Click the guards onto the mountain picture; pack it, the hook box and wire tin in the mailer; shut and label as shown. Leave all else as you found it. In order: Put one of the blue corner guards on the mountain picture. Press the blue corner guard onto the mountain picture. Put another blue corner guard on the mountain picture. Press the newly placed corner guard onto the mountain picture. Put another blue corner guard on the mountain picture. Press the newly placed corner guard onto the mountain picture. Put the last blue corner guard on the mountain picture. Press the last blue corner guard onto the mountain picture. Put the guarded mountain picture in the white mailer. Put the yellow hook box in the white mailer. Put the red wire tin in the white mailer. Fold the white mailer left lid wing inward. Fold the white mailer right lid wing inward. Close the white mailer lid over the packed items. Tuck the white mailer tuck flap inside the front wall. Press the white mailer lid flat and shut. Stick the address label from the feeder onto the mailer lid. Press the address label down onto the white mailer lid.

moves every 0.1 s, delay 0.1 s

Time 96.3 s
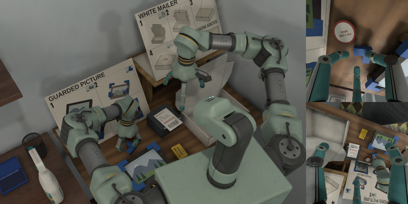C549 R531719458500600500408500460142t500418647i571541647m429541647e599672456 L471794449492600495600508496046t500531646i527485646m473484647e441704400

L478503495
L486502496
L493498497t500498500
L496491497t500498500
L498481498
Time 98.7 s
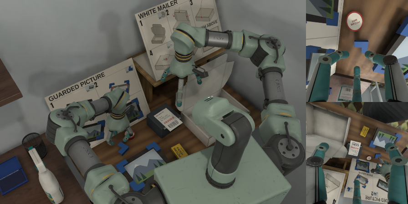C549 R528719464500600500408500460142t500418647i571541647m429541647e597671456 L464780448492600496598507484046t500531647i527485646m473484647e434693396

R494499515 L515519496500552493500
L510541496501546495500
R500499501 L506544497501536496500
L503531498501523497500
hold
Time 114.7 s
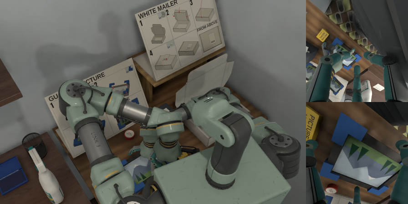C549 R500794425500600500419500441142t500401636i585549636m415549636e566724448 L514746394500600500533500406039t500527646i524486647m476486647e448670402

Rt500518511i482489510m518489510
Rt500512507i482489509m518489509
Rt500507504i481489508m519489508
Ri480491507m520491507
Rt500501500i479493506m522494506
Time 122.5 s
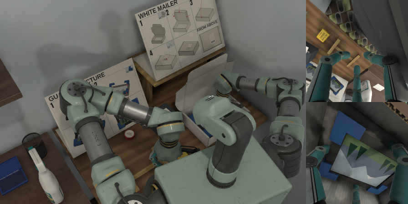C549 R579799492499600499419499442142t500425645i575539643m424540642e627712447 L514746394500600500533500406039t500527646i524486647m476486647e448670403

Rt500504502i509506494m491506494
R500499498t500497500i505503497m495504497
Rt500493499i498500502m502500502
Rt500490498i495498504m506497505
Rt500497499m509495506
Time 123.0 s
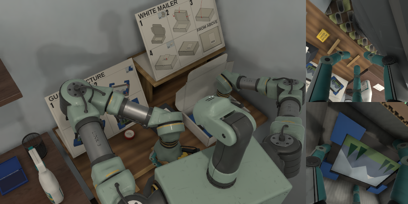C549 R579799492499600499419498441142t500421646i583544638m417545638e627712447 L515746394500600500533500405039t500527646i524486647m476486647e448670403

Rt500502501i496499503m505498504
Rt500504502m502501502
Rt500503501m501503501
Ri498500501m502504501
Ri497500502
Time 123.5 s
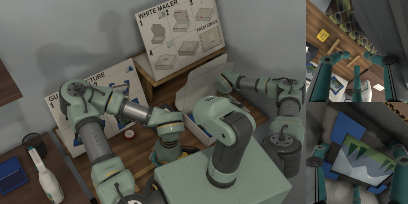C549 R579799492499600499419498442142t500421646i578543642m421545642e627712447 L514746394500600500533500406039t500527646i524486647m476486647e448670403

Ri496500502m503501501
Rm503499500
R499497498i496499502m500499499
R499492498m499498498
R499485499i496498502m501496500
R500474499m503495501
R500464499i499499500m502498502
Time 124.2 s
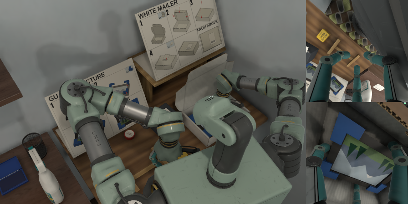C549 R579797492499600499419498442142t500421646i575543644m421543641e628712447 L514746394500600500533500405039t500527646i524486647m476486647e448670403

R500457499i501500499m501501501
R499454498i502502499m500503501
R499459498t500501501
R499466498i501502500
R499478498
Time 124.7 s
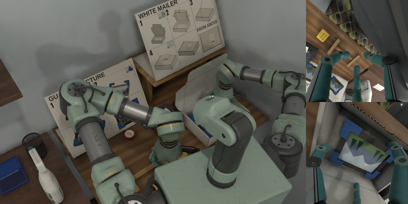C549 R579783492499600499419499442142t500421646i576543644m422544643e631704447 L514746394500600500533500406039t500527646i524486647m476486647e448670402

hold
Rm500501501
R500497499
hold
hold
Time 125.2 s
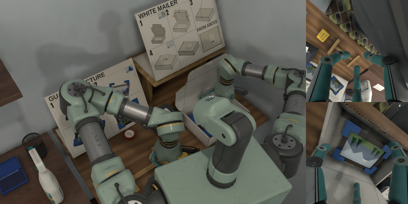C549 R579778492499600499419498441142t500422647i576544644m422545643e632701447 L514746394500600500533500406039t500527646i524486647m476486647e448670403

R489498487500486500500t500502500i494496503m511494503
R477498475500471500500t500510500i487492503m517490503
R465498462501455500500
R458498456501445500500i490494500m510494500
R455499452501439500500t500504500i491495500m510494500e481494510
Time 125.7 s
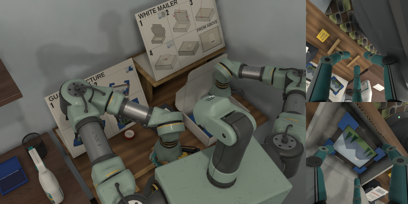C549 R573777485499600499441499420126t500431647i564537647m439535647e631701448 L515746394500600500533500406039t500527646i524486647m476486647e448670403

R454499451501437500500t500503500i490495500m510494500e476493512
R455498451501436500500t500504500i490494500m510494500
R455498450500436500500t500505500i490494500m510494500
R455498451500436500500t500507500i490494500m510494500
R455499450500436500500t500508500i490494500m510494500
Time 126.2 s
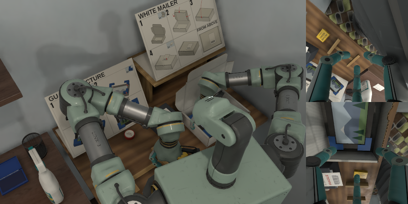C549 R555777467500600500522500403100t500437647i549528647m453527647e623698452 L514746394500600500533500406039t500527646i524486647m476486647e448670402

R455500451500436500500t500509500i490494500m504498500
R455503451500436500500t500509500i496498500m504498500
R457510453500436500500t500509500i496498500m503498500
R460519457500438500500t500508500
R471530467500446500500t500501499i494497499m505497499
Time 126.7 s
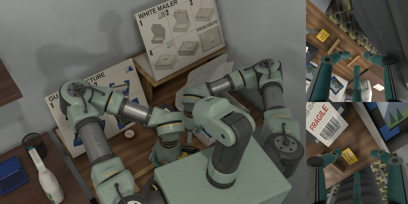C549 R538779448500600500589500455077t500451647i540523647m461522647e605697457 L514746394500600500533500406039t500527646i524486647m476486647e448670403

R481535478500457501500t500511498i482489496m518490496
R491528488500473501500t500504499i496498499m504498499
Rt500502500i504502501m496503501e491505500
Rt500498501
R500500499500498500500
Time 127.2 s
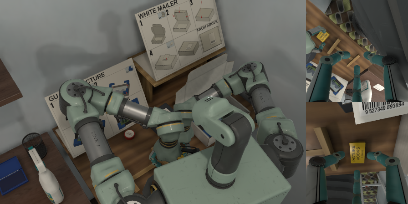C549 R531790441500600500600500500064t500457646i534519646m466519646e593701458 L514746394500600500533500406039t500527646i524486647m476486647e448670403

hold
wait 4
R500499499
R500500499
hold
hold
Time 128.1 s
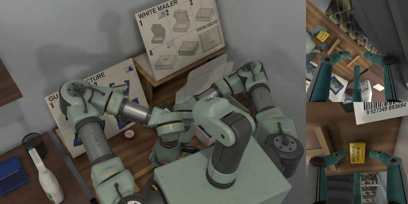C549 R531790441500600500600500501070t500457647i537521647m463522647e592700458 L514746394500600500533500406039t500527646i524486647m476486647e448670403

hold
hold
R500506499
R500514499
R500519498
R500520499
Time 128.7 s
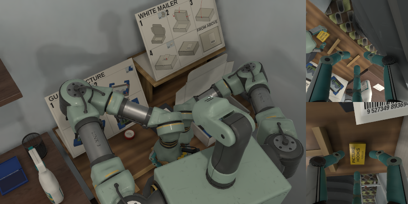C549 R531792441500600500600500501070t500457647i537521647m463522647e592702458 L514746394500600500533500406039t500527646i524486647m476486647e448670403

R500517498
R500512499
R500507499
hold
hold
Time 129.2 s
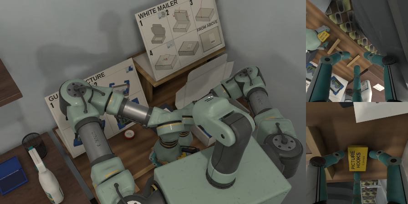C549 R531799441500600500600500501070t500457647i537521647m463522647e591706457 L514746394500600500533500406039t500527646i524486647m476486647e448670403

hold
hold
Rt500505500i496497500m504497500
hold
Rt500505500i495497500m504497500
Rt500505500i495498500m505498500
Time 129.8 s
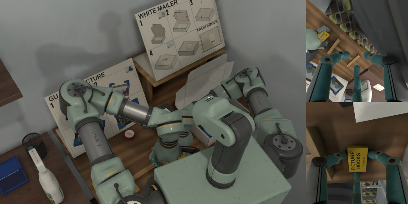C549 R531799441500600500600500501062t500461647i534519647m466520647e591707457 L514746394500600500533500406039t500527646i524486647m476486647e448670403

Rt500505500i495498500m505498500
Rt500505500i495497500m505498500
Rt500505500i495497500m504497500
Rt500501500i499499500m501499500
Rt500505498i494496498m506496498
Rt500509497i488493496m512493496
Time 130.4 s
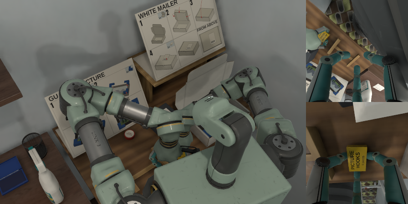C549 R531799441500600500600500501052t500466647i529517647m470517647e591707457 L514746394500600500533500406039t500527646i524486647m476486647e448670403

Rt500512496i485491494m515491494
Rm512493495
R503490500501502500500i487490495m508497498
R508475504500504500500i488489495
R518459512500509500500
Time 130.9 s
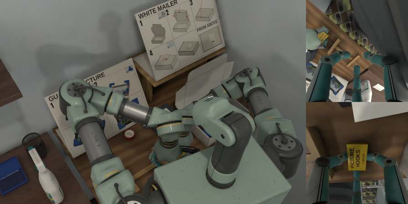C549 R532798442500600500600500500045t500468646i527517646m476514645e591707457 L514746394500600500533500406039t500527646i524486647m476486647e448670403

R530447521500514500500
R542444530500518500500
R550447538500520500500i488488495
R555457546500521500500
R557468553500521500500
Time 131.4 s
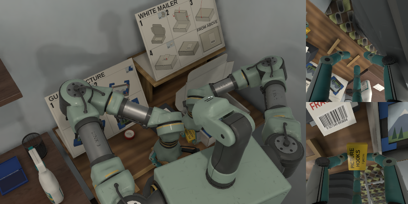C549 R545779452500600500598500480045t500468646i527517646m476514645e608694457 L514746393500600500533500406039t500527646i524486647m476486647e448670403

R557479559500521500500i489487495
R556488563500521500500
R555496565500521499500
R555502565500521499500
R549510557500519499500
